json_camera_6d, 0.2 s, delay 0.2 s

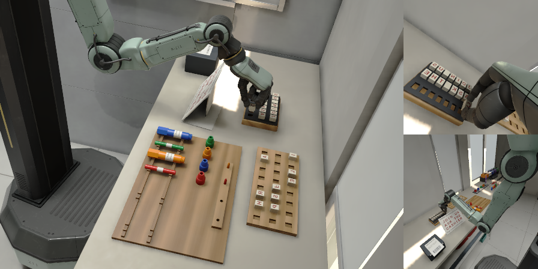R 157 -96 1225, -5 75 66, 96 22 -17, 5, tips 20 40 148, 21 74 150, 8 54 76, -14 52 67. Base. Camera 805, 11 -74 -67
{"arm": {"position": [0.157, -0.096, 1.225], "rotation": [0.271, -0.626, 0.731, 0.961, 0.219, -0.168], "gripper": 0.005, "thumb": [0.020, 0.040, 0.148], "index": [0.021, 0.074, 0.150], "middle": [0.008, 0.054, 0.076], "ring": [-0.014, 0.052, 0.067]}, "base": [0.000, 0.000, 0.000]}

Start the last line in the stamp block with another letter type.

{"arm": {"position": [0.154, -0.085, 1.235], "rotation": [0.257, -0.631, 0.732, 0.964, 0.216, -0.152], "gripper": 0.000, "thumb": [0.021, 0.052, 0.145], "index": [0.023, 0.063, 0.147], "middle": [0.008, 0.053, 0.076], "ring": [-0.014, 0.052, 0.068]}, "base": [0.000, 0.000, 0.000]}
